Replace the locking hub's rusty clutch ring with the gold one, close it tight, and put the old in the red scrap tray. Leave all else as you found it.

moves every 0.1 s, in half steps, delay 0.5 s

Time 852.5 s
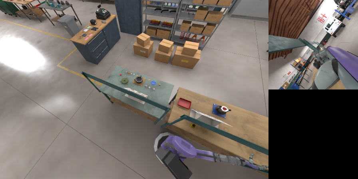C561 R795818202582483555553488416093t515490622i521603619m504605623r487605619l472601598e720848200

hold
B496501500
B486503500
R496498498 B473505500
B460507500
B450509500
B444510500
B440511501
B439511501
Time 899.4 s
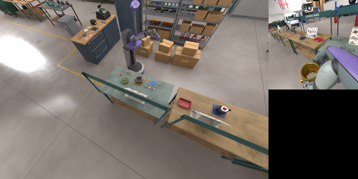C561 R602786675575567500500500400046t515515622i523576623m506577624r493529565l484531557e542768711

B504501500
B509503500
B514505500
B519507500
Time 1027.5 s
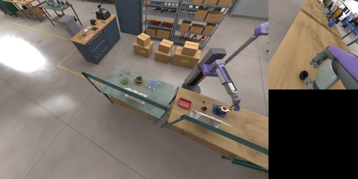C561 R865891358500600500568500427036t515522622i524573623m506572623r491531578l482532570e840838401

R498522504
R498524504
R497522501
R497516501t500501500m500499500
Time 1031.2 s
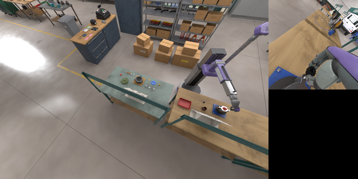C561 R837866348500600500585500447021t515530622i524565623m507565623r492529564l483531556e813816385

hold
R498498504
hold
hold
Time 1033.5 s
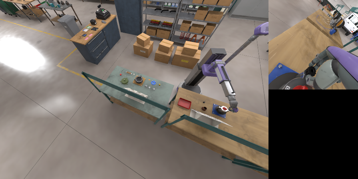C561 R835872347500600500581500441021t515529622i523565622m506565623r492529564l483531556e812821386

R499500502499610502500
R499500502499610502500
R497498501501612503500
R497498501501614503500
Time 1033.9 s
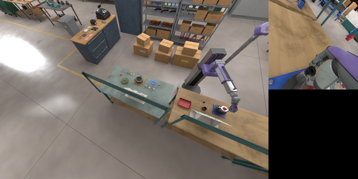C561 R835872347500600501519501402021t515530622i524566623m506565623r492529564l483531556e826821399

R497500501501612503500
R497500501501612503500
R497498501504612502500
R497498501504608500500t501513496i499495499m499492497
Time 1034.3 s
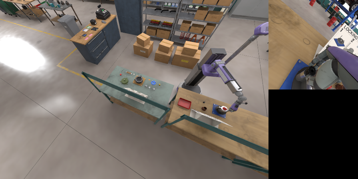C561 R835872347501600500444501417021t515530622i524566623m506565623r492529564l483531556e843821398

R497500501503592499500t500505499i500498500m500497499r500500499
R496498503502572501500t501500500i500501500m500501500r500499500
R496498503502540501500t501500500r499500500
R499498502503506499500t501500500i500502500m500501500r500501500
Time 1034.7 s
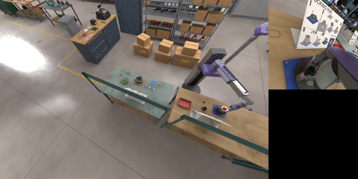C561 R835872347501600499401500484021t515529622i524565623m506565622r492529564l483531556e856821381

R498498504503466499500t501500500m500501500r500501499
R498498504501434498500t501498500i500503500m500503500r500500499
R498498504500410500500t500498499i500502500
R498498504500394500500t500498499
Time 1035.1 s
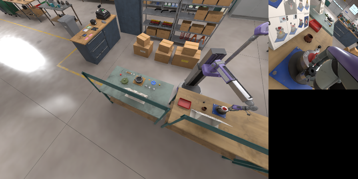C561 R835872347500600499412500548023t514528622i524566623m506566623r493529564l483531556e857821363

R498496504500386500500t500499500m500501500r500500503l500499504
R499496502498384499500i500501500m500501500r499501507l499500508
R499496502496384498500r499501505l499500506
R498498504496386498500r499500503l499502509
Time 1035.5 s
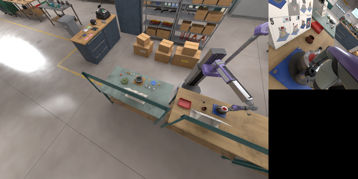C561 R835872347500600500405500531026t515526622i524568623m506568623r493529565l483531556e857821367

R498498504496384498500i500501500r500501503
R496496503496386498500r500501503
R496496503496386498500r500501503l501501504
R496496503496384498500r499501503l501501502
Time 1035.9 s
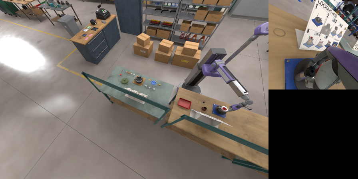C561 R835872347500600502407501463030t515525622i524569623m506570623r493529567l483530558e853821387

R495496502499384497500r500501503l501501502
R496496500499386497500
R498496499499384497500r500500501
R497496501500384496500
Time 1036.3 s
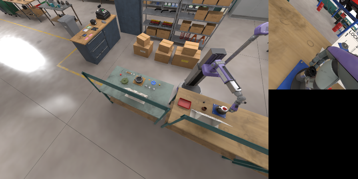C561 R836872347500600502474501403031t515524622i524570623m506570623r492530574l481532568e837821400

R497496501500384496500
R497496501502384496500
R497496501501384498500
R498496499503386499500t500502500i500499500m500499500
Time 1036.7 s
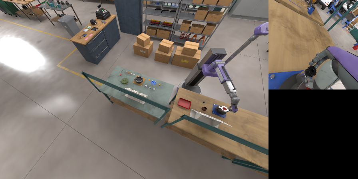C561 R835872348498600501545502411031t515524622i524571623m506570623r492531578l482532570e819821394

R499496502503398499500t500505500i500496500m500495500
R499496502503418499500i500496500
R499496502503450499500t500504500i500496500m500495500
Rt499500500i500496500m500501500
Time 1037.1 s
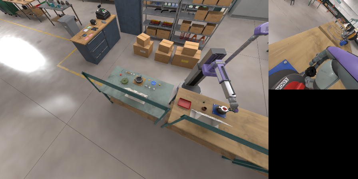C561 R835872347499600499598501483031t515524622i524571623m506570623r491531578l482533570e810821374

Ri500495500m500501500
Rt500505499i499499500m500497499r500500499
R499498502500504500500t501512497i499497499m500493498r500499496l501499498
R499498502500532500500t501510497m500494498l501499496
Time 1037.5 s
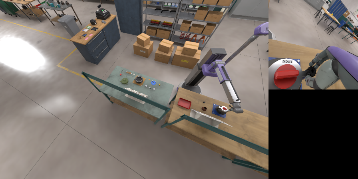C561 R835872347500600499585501552025t516527622i524568623m506567623r491531578l482533570e815821356

R498498504500566500500t501511497i499495499r500499496l502499496
R498498504500594500500t501512496i499494499m500494498r500499496l502499496
R498498504498606499500t501514496m499493498r500499496l502500496
R498496504498612499500t502516494i499493498m499492497r500499496l501499496
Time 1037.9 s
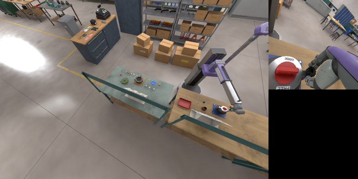C561 R835872347500600500581500559024t515527622i524565623m506567623r491531578l482533570e816821353

R499496502498616499500t502517494i499492498m499491497r500499496l501499496
R499498502497616501500t503518494i499491498r500499496l500499496
R499498502497616501500r500499496
R498498504497616501500t502518494r500499496
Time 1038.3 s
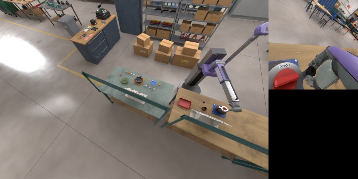C561 R835872347499600501598501521022t515529622i524565623m507566623r492530574l483531566e811821363

R499498502497616501500r500500496l500501499
R499498502497616501500
R501498503498616504500
R499498502498614504500r500500497l501501499
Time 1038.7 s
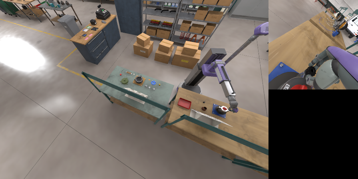C561 R835872347500600501582501443021t516529622i524565623m506565623r492529570l484530560e812821385

R499498502498614504500
R499498502501616503500
R497498501501616503500
R497498501501616503500
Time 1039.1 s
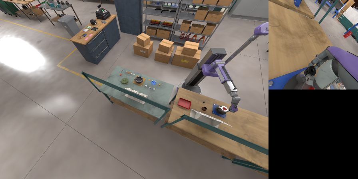C561 R835872347501600501513501401020t516530622i524565623m505565623r492529566l483531558e827821399

R497498501501616503500
R497498501503616504500
R497498501504614502500t501513496i498493499m500494498
R497496501502604501500t500505499i499498500m500498500r500500499
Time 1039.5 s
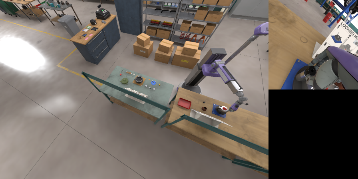C561 R835872347502600500436501423020t516530622i525565623m505565623r492529564l483531556e845821396

R496496503502586501500t501500500i500501500m500501500r500500501
R496498503504548500500t501500500r499500500
R499498502503508499500t501500500i501502500m500501500r500500499
R499498502502468501500m500501500r500500499
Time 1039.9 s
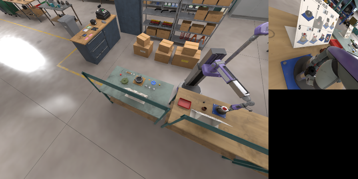C561 R835872347501600499400501496020t516529622i524565623m505565623r492529564l483531556e857821378

R498498504500436500500t501498500i500504500m500503500
R498498504500410500500t500497499i500504500m500504500
R498496504500392500500t500497499
R498496504500386500500r500500503l500500502
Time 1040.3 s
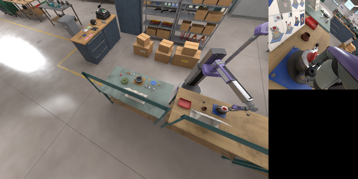C561 R835872347500600499415500552024t515527623i524566623m505566623r492529565l484531556e856821361

R500496504498384499500t499500500i499500500l499500508
R498498504498384499500m501500500r499502509l499500506
R498498504498384499500l499501507
R499496502496384498500r499501505l500500504
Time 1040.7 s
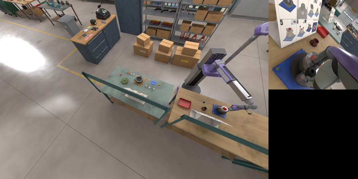C561 R835872347500600500401500514029t516525622i525569623m505569623r492529565l484531556e858821372

R498496504496384498500r500501505l500501507
R496496503496384498500
R495496502496384498500
R496496500497386496500
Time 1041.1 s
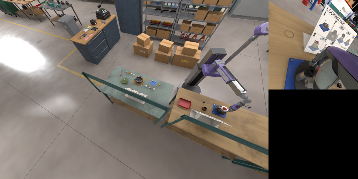C561 R835872347500600502422501437032t515524622i524571623m506571623r492529570l483531562e850821392

R497496501499384497500l500500501
R497496501499384497500l500500501
R497496501500384496500
R498498499502384496500
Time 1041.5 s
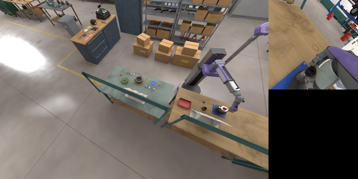C561 R836872348499600501495501400031t515524622i524570623m506570623r492531577l482532568e832821400

R498498499502384496500
R497496501501384498500
R497496501501386498500t500502500i500496500m500497500
R499496502503398499500t500505500i500492500m500494500
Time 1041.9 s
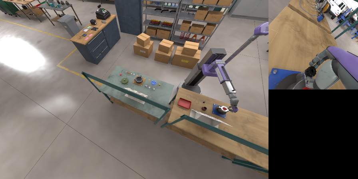C561 R835872348498600500570501428031t515524622i524570623m506570623r492531578l482532570e816821390

R499496502503416499500i500492499m500494500
R499496502503450499500t500505500i500493499m500494500
Rt500503499i499496499m500498499
Rt501510497i499494499m500495498r500500497l501500499
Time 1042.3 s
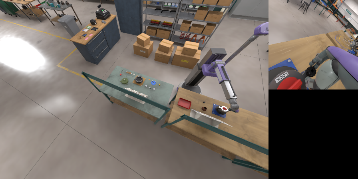C561 R835872347499600499600501504031t515524622i524570623m506570623r492531578l482532570e810821368

Rt501517494i498491498m499492496r500499496l501499496
R497498501500506500500t501518494i498489498m499491496r500499496
R499498502500532500500t501518494i498488497m500490496r500499496l501499496
R499496502500566500500r500499496l502500496
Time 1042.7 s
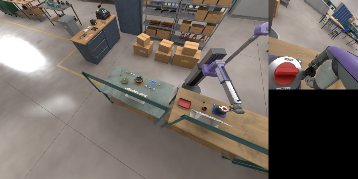C561 R835872347500600499581500558023t515527622i524565623m506565624r492531578l482532570e816821354

R498498504500592500500r500499496
R498498504500606500500r500499496l501500496
R496496503498614499500r500499496l500499496
R497496501497616501500
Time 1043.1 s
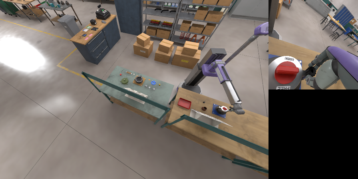C561 R835872347500600500582500558021t515529622i524565623m506565623r492530575l483531567e816821354

R498498504497616501500t503518494r500499496l500500497
R498498504497614501500
R498498504497616501500r500500496
R498498504497616501500
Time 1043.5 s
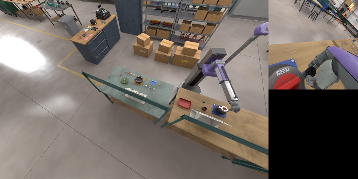C561 R835872347499600501600501502021t514529622i524564623m507565623r492529571l484531562e810821368

R498498504497614501500
R498498504499614502500
R498498504498614504500r500501497
R499498502500616504500
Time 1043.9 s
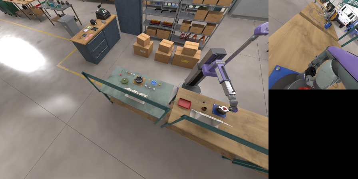C561 R835872347500600501569501427021t515529622i524564623m507565623r492528567l483531558e815821390

R499498502501616503500
R499498502501616503500
R498498504501616503500
R498498504501616503500
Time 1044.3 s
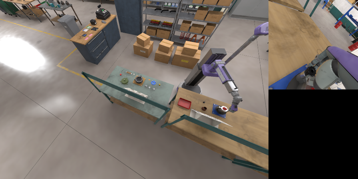C561 R835872347501600501503501400021t515529622i524564623m507565623r492528566l483531557e831821400

R499498502503616504500
R499498502504614502500t502514495i499491498m499493497
R499496502504604502500t501505499i500497500m500498500r500500499
R499496502502586501500t500499500i500501500m500501500r500500501l501500500
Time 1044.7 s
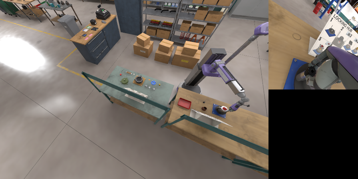C561 R835872347502600500421501438021t515529622i524564623m507565623r492529564l483531557e849821392

R499498502502548501500r499500500l500500499
R498498504503508499500i499501500m500501500r500500499l499500500
R498498504503466499500t500499500i500502500r500500499l500500501
R499498502500434500500t500497500i500503500m500503500l500500501
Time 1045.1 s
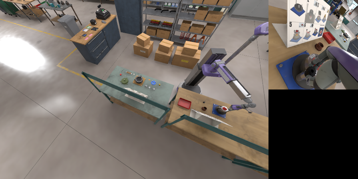C561 R835872347501600499400501506021t515529622i524564623m507565623r492529564l483531557e858821372

R499498502500410500500t500496500i500504500
R498496504500394500500t500498500i500504500m500503500r500500502l500500502
R498496504500384500500r499501507l501500505
R500496504498384499500t500501500r499501506l500501509
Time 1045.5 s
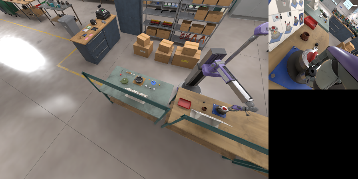C561 R835872347500600500414500551024t515527622i524565623m507567623r492529565l483531556e856821361

R498498504498384499500l500500506
R498498504496384498500r500501503l500500506
R498496504496384498500r500501503l500500505
R498496504496386498500r500501503
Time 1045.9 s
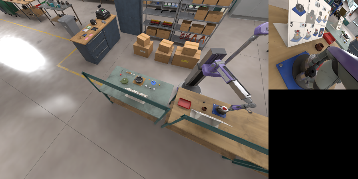C561 R835872347500600501400500505030t515524622i524569623m507569623r492529564l482531557e857821377

R496496503496386498500r499501503
R495496502496386498500r500501503l500501502
R496496500496384498500r500500502
R497496501499384497500l500501502
